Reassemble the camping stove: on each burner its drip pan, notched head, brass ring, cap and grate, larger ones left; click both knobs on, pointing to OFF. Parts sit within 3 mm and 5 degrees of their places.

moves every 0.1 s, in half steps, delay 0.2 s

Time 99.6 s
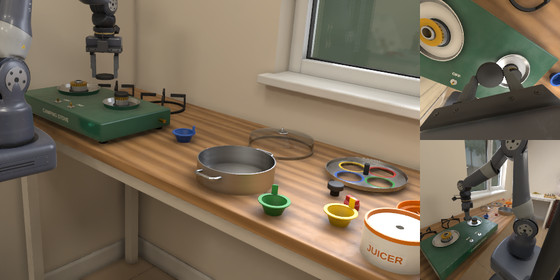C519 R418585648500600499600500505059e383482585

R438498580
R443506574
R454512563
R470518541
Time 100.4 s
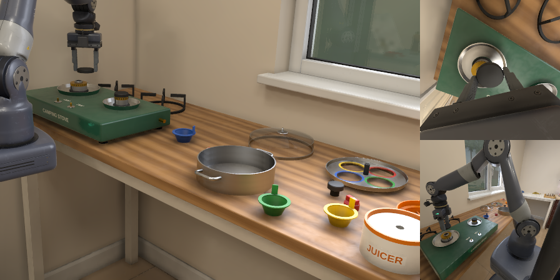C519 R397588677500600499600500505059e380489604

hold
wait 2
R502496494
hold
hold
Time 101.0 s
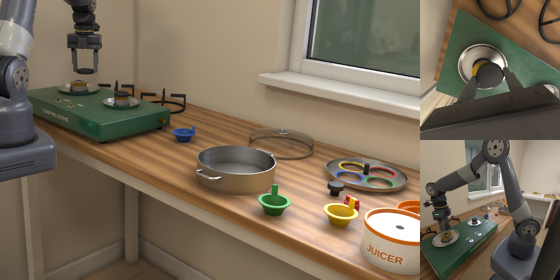C519 R397588677500600500600500505059e380489604

R502498496
hold
hold
R491498496
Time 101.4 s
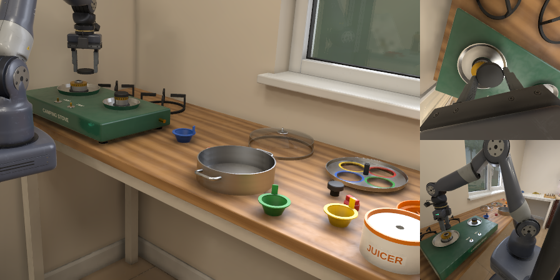C519 R397588676500600500600500505059e380489604

R479502493
R472514490
R472526490
R483528495
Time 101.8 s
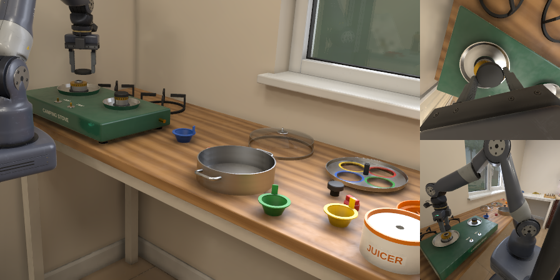C519 R393590675500600500600500505059e378489603

R495524496
R499520497
R501514498
R501506498
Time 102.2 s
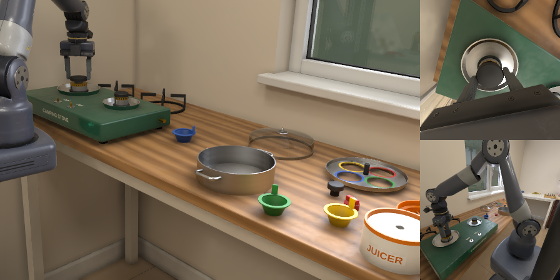C519 R391596675500600500600500505059e378490605

hold
hold
R502500496500500500514
hold
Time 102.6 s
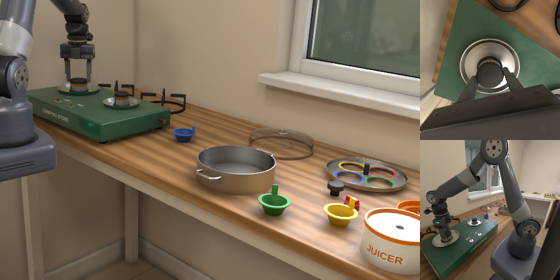C519 R391597675500600500600500505059e378490606

hold
hold
R499490497
R499474497
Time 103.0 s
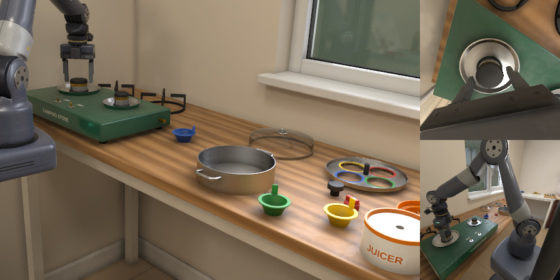C519 R391597675500600500600500505073e378490606

R515464500500500500460
R544462503500500500460
R570472508500500500460
R591486510502500501461
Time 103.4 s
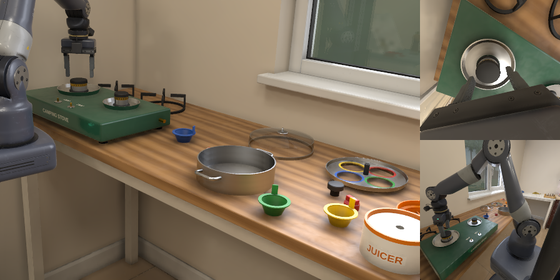C519 R393592675500600499600500505067e378489604

R604500511
R606508512
R604512511
R604514511
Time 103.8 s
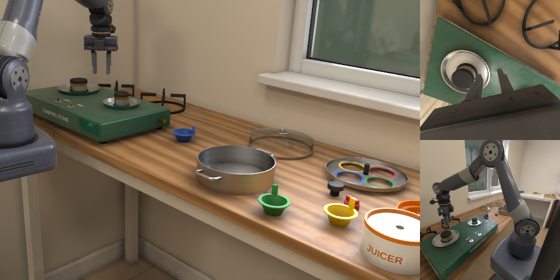C519 R417590678499600500600501505026e388493608

R601516512
R601516512
R602516510
R604518511
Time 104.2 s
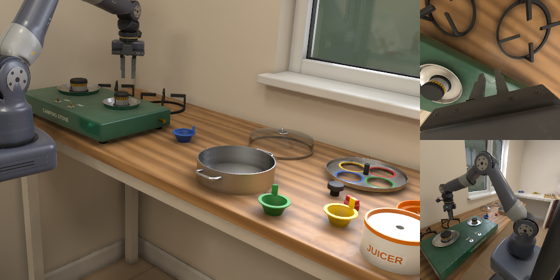C519 R439593681499600500600501506023e400501614

R597520511
R587520511
R565522506
R534522501
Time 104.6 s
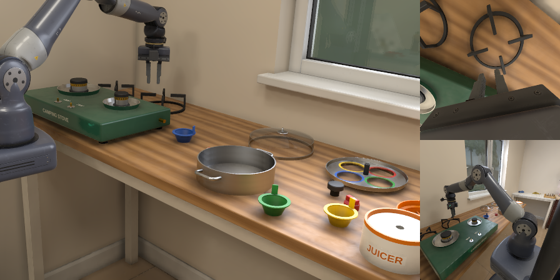C519 R461598684499600500600501506023e413513619

R509516499
hold
hold
hold
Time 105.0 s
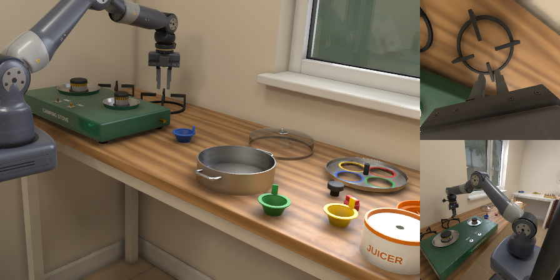C519 R465602684500600500600500505023e416517621

hold
hold
R498498499
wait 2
R499498497
hold
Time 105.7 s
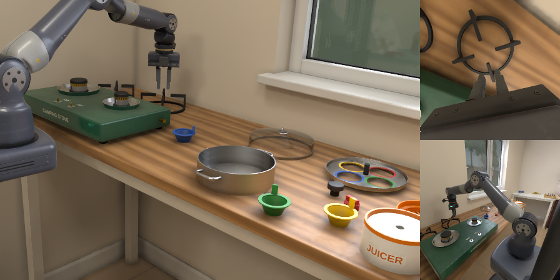C519 R465602685500600500600500505023e415517621

R499500497
R499506497
R499516497
R499526497
R499532497
R499532497
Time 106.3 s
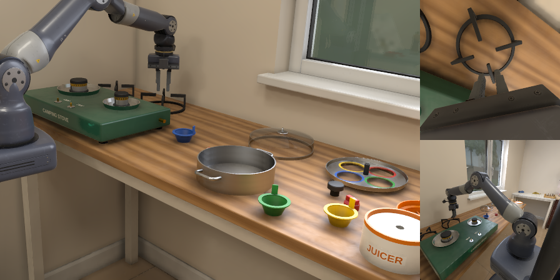C519 R465605685500600500600500505023e416518621

R501528498
R501522498
R499516497
hold
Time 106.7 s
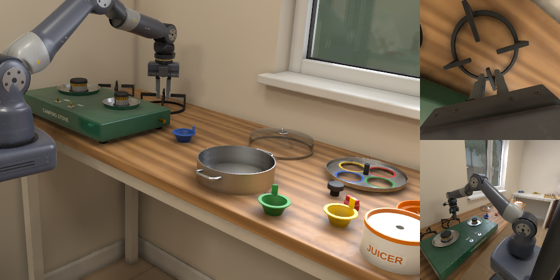C519 R465612685500600500600500505023e417520623

hold
hold
R501498498500502500477
hold
hold
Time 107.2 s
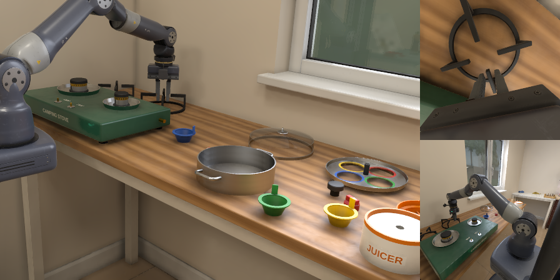C519 R465613685500600500600500505023e417521623

R499498497
hold
hold
hold
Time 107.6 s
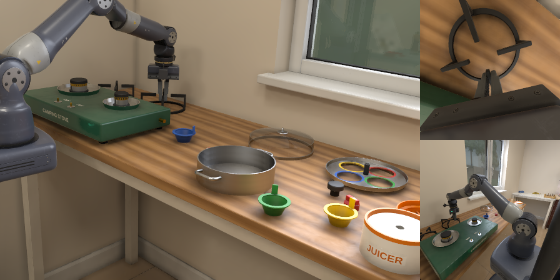C519 R465613685500600500600500505008e417521623

hold
R499482497
R495462496
R480432496
R461414490
R440414483
R422426478
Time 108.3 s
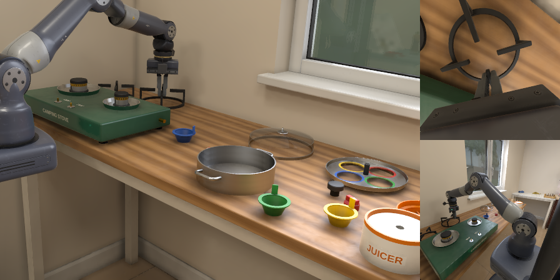C519 R462604684500600499600500505008e413513620

R412440476
R406448476
R404456475
R402460474
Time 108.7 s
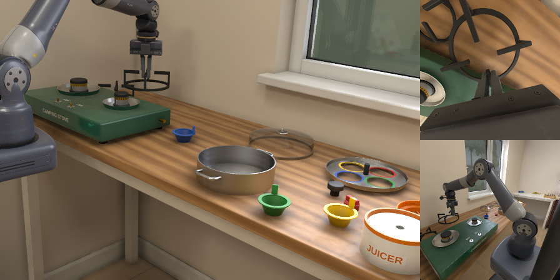C519 R445589679500600500600500505008e400499611

R401462473
R401466473
R399468473
R401472473
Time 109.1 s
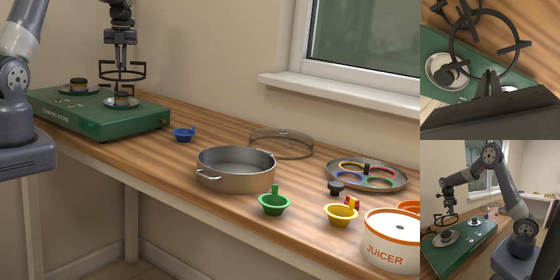C519 R423581674500600500600500505008e388489602

R406482476
R416494478
R443506485
R471514492
